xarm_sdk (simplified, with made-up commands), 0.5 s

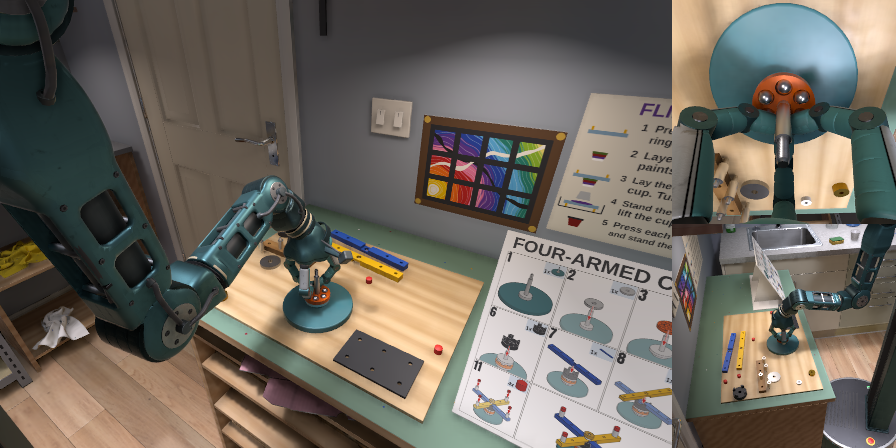R 414 143 50, 0 0 -100, -97 22 0, 9, tips 0 -13 136, 11 6 136, -11 6 136. Base. Camera 115 -361 547, 51 70 -50, 80 -59 -1
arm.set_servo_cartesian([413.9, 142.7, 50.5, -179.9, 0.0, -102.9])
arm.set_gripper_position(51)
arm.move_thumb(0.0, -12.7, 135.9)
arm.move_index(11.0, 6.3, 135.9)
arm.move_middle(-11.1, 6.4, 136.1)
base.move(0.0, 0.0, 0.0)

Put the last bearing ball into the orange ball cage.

arm.set_servo_cartesian([413.8, 142.6, 50.5, -179.9, 0.0, -102.8])
arm.set_gripper_position(86)
arm.move_thumb(0.0, -16.0, 136.1)
arm.move_index(13.4, 7.6, 136.1)
arm.move_middle(-13.5, 7.7, 136.1)
